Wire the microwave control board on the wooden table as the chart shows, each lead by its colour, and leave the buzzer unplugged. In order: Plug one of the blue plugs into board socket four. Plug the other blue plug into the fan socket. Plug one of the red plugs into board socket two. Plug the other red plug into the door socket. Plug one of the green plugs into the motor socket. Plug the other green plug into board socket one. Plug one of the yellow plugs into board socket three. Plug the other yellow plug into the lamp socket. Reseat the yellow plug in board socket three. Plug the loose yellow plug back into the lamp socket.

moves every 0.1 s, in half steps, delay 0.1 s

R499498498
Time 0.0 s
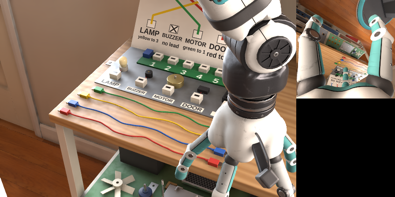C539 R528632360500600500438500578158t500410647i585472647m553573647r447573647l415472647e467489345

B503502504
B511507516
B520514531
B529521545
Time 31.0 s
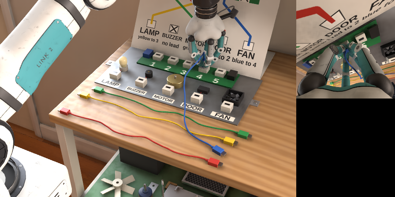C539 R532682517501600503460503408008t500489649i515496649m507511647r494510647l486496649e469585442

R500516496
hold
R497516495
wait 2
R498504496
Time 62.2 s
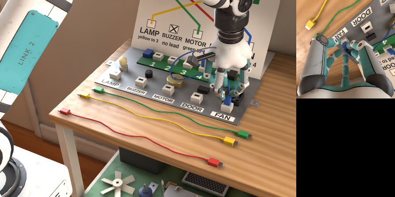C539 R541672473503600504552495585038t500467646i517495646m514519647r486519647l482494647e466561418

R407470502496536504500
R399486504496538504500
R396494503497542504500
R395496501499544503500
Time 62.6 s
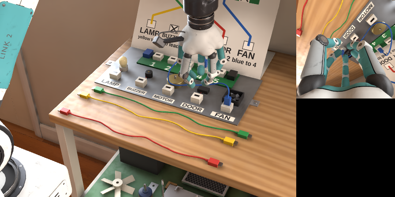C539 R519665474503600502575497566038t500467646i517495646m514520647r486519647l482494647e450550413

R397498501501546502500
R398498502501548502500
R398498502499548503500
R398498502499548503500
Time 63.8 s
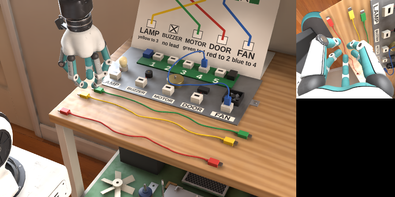C539 R453665475501600499596498470038t500467646i517495646m514520647r486519647l482494647e425541399

R440532501501524502500
R464538500501516502500
R484536499501510502500
R496520497501506502500
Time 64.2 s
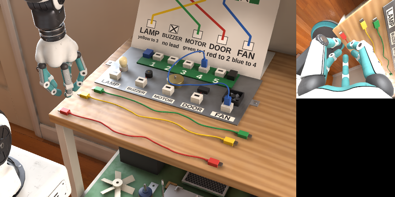C539 R439672476501600499588499453038t500467646i517495646m514520647r486519647l482494647e423541402

hold
R501498497
hold
Ri498500500l503501500
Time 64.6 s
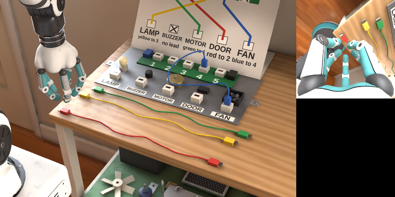C539 R438675476501600499587499451038t500467646i517495646m514520647r486519647l482494647e423542404

hold
hold
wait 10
R504500498
hold
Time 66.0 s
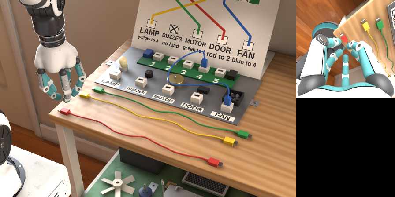C539 R438675476501600499587499451038t500467646i515495646m514520647r486519647l485495647e423542404

R501498497
hold
R501502497
R503524496
R504546496
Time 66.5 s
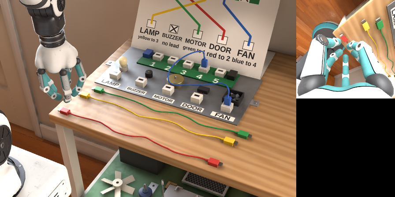C539 R438675476501600500587499451038t500467646i515495646m514520647r486519647l485495647e423542404

R504548496
R503538496
R501526497
R501518497
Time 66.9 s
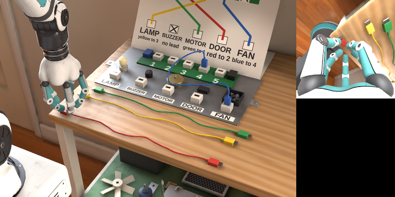C539 R439685475500600499587499451038t500467646i515495646m514520647r486519647l485495647e425544411

R499514498
R500510500
R500508500
R501508497t500500501
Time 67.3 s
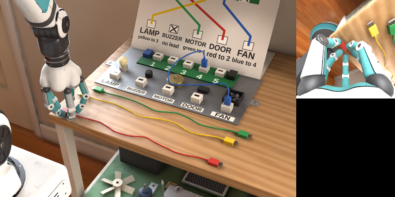C539 R439688476500600499587499451038t500468646i515495646m514520647r486519647l485495647e426545415

R501506497500502500500t500501501
Ri500500501
R501502497500500500500t500503500l499500499
hold
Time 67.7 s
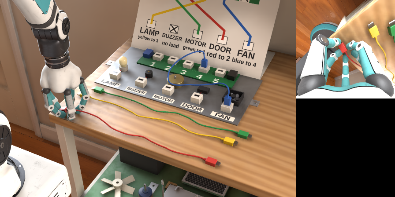C539 R439689476500600500587500450038t500468647i516495647m514520647r486519647l485495647e426546415

R503502496t500503499i499500500
Ri500500499m497496500r503497500l504501500
Rt500500498i496501500l504501500
Rt500498499i496502500m497496500r503497500
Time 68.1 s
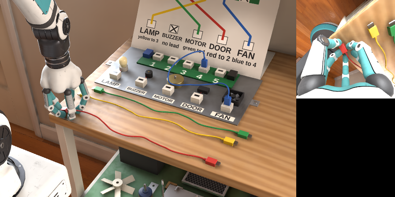C539 R439689476500600500587500451034t500470646i515495647m513518647r487519647l485495646e426546415

Rt500496499m497495499r502497500l504501500
R500502496t500496501
Rt500499502m500499500l504500500
Ri498501499m501501500l505499499
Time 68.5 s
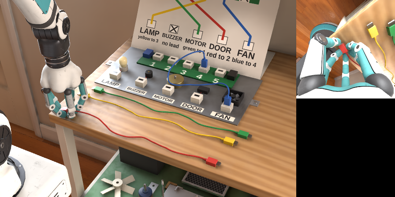C539 R439689476500600500587500451030t500466646i514495648m510513646r489515647l485496648e426546415

Rl505499500
Rt500501500l505499499
Ri497501499l505499499
Ri496501499l502499500
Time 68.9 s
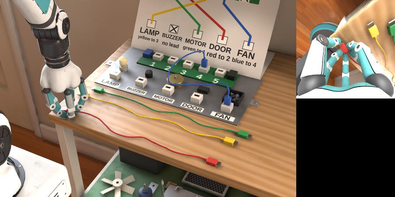C539 R439689476500600500587500451031t500467647i515495649m511515647r489515647l487496649e426546415

hold
Rl502499499
R501500497500502500500
R504480498500508500500l503499499
R512458501500518500500
R534450510501536502500
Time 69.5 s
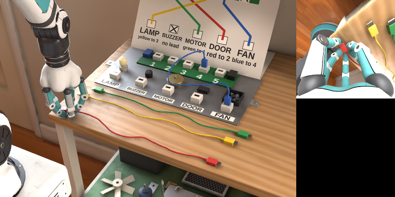C539 R439687476500600500586500448031t500467647i515496649m511515647r489515647l486495649e426545414

R556456518501554502500i497501499l504501499
R571470525501564502500
R573486526500568500500
R573494526502570499500
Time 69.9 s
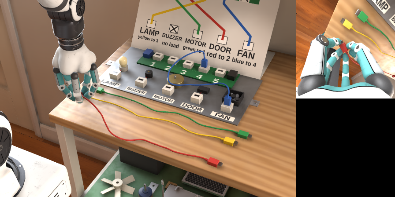C539 R450678480499600501561501421031t500467647i516496649m511515647r489515647l486495650e428544411

R573496524502570499500
R573498524502570499500
R573498526502568499500
R573498526502562499500
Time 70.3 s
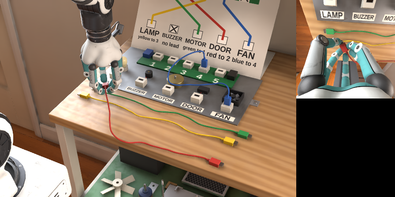C539 R468678487499600502504502400031t500467647i516496650m511515647r489515647l487495650e436548418

R567500522502552499500
R551508517502538499500
R535512511501524497500
R518508504501512497500
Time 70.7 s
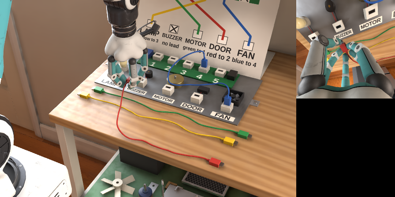C539 R480679492500600503471503404031t500467647i516496650m511515647r489515647l487495650e441551422

hold
hold
hold
hold
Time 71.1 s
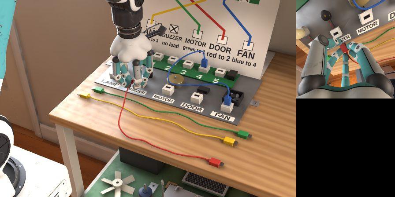C539 R482680493501600503466503406031t500467647i516496650m511515647r489515647l487495650e442552423

Rt500482501m499498500r501498500
Rt500475503i497501499l503500499
Rt500475502
Rt500476499
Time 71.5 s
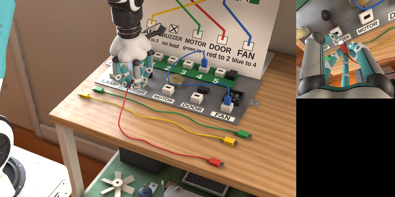C539 R482680493501600503466503406041t500449649i516496650m510513647r490514647l487495650e442552423

Rt500481497
Ri497501499
hold
hold
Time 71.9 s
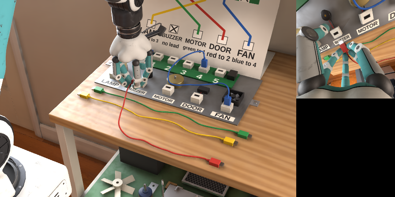C539 R482680493501600503466503406055t500427647i516497650m510513647r490513647l487495650e442552423

hold
R497514499
R496528500
R497526499
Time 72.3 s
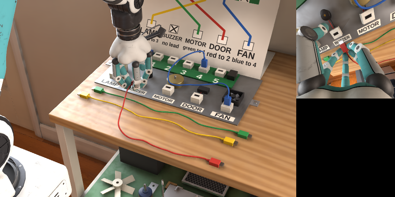C539 R482682493501600503466503406055t500426647i516497650m510513647r490513647l487495650e442553423

R499516498
R503506501
R503500505
R503494505
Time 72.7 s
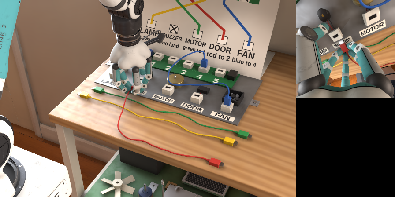C539 R482685494501600503466503406055t500426647i516497650m510513647r490513647l487495650e444554426

R503490505
R504488504498500501500
R504490504
R503492505498500501500
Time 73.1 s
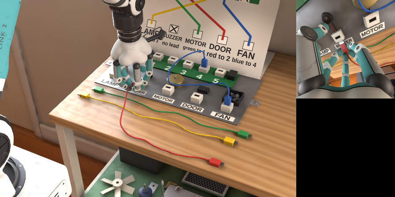C539 R482684495501600502466502406055t500426647i516497650m510513647r490513647l487495650e444555426

R502492504
R503492505
R504492507498500501500i497500499
R504492507
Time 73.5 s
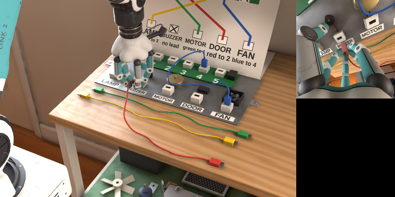C539 R483682497500600501466501406055t500426647i516498650m510514647r490513647l487495650e444555427

R504492507i497501499
R504492507m499499499l503500499
R504494504
R504496504
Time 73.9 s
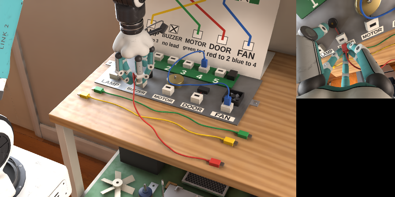C539 R484681499500600500466500406055t500426647i516498650m510513646r490513647l487495650e444556428

R504496507
R504496507
R503498505
R502502504
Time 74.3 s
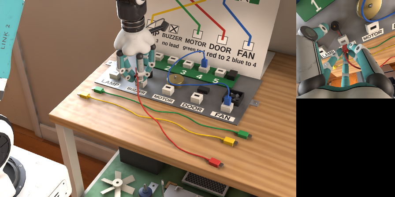C539 R484681500500600500466500406055t500426647i516499650m509513646r490513647l487495650e445556429

R502506499
R501504497500500500500
hold
hold
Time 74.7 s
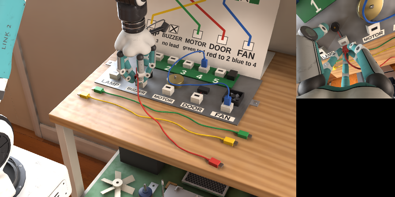C539 R484682501500600500466500406055t500426647i516499650m509513646r490513647l487495650e445557430

hold
Rt500519500m501500501
Rt500525501i497500499
Rt500517503l503500499
Rt500512503i497501499
Rt500512502
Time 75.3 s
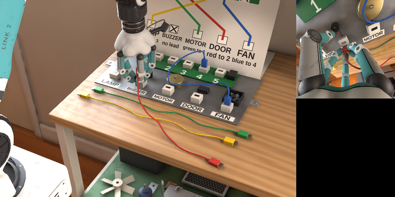C539 R484682501500600500466500406041t500447649i516499650m510513647r490513647l487495650e445557430

Rt500516501
Rt500517499
Rt500518498
hold
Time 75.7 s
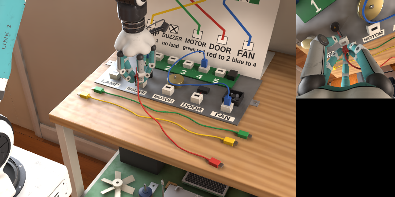C539 R484682501500600500466500406029t500465650i516499650m510513647r490513647l487495650e445557430

hold
hold
hold
Rt500513499i493495497m494492497r506492497l501502498
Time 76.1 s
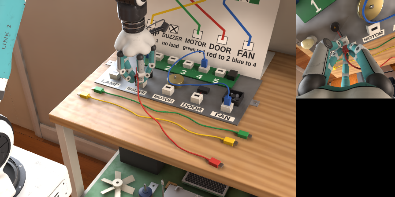C539 R484682501500600500466500406022t500475648i516499650m510513647r490513647l487495650e445557430

hold
Rt500514498m494492497r506492497
Rt500516494i496499498m493491495r506492496l504501498
Rt500520491i496500498m492491494r507491495
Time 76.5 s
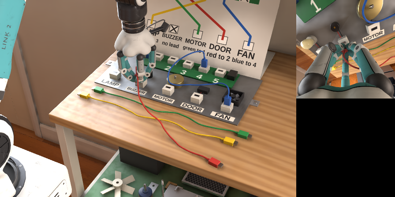C539 R484682501500600500466500406008t500486648i514496649m507509647r493508646l485495650e445557430

Rt500521489i496501498r507491494
Ri496501498m493490493l505500498
hold
hold
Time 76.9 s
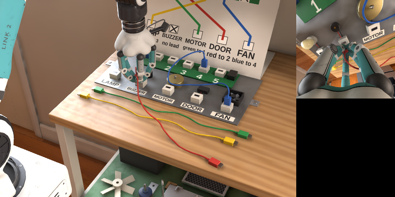C539 R485682501500600500466500406008t500488648i514497649m506510647r494509647l485496650e445557430

R500492496
R499482494
R498474496
R502472499
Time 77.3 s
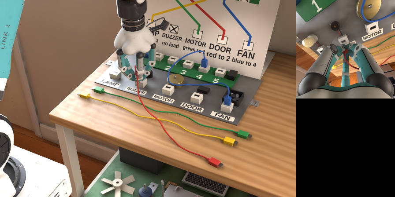C539 R484679500500600500466500406008t500489648i514497649m506510647r494510647l485496650e444556429

R508468507502502499500
R520464517507502496500
R534470532520502490500
R545480544527502486500
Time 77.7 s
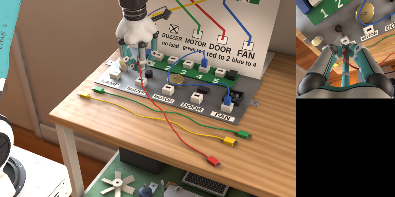C539 R487672504502600504465505406008t500489648i514497649m507511647r494510647l485496650e444555427

R550490551523504488500
R555496555516504492500
R556500557509504495500
R556500557
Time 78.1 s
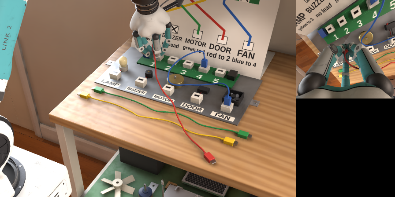C539 R499671516510598519464521409008t500489648i514497649m507511647r494510647l485496650e446557428

R551504553496502502500
R544508543490502507500
R531518529481502512500
R518526518476502514500
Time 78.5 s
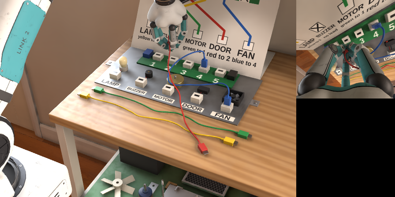C539 R509673527507599513461515409008t500489648i514497649m507511647r494510647l485496650e454568438

R506520508482502509500
R500508500
hold
hold
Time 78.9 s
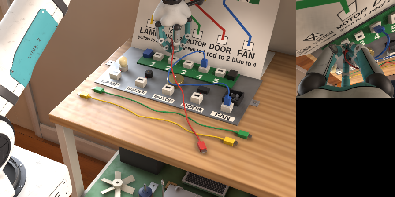C539 R510677529501600502460503408008t500489648i514497649m507511647r494510647l485496650e458579446

hold
hold
R501504497
R499508498498500501500
R499508498
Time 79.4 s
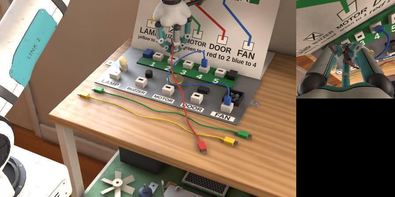C539 R510677529501600502460503408008t500489648i514497649m507511647r494510647l485496650e459580446

R500506500
R501506497
R501508497
R501510497
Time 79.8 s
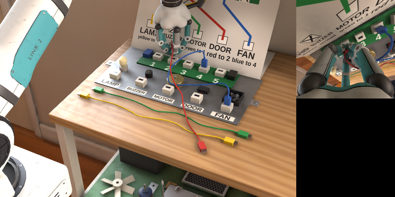C539 R510679529501600502460502408008t500489648i514497649m507511647r494510647l485496650e459581447

R499510498
hold
R499506498
hold
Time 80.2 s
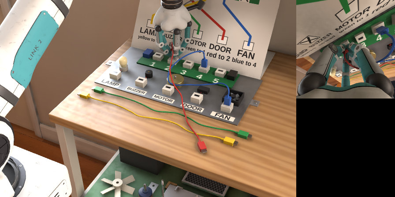C539 R510680529501600502460502408007t500489648i514497649m506510647r494510647l485496650e459581447

hold
R498510496
R499514494
R499518494
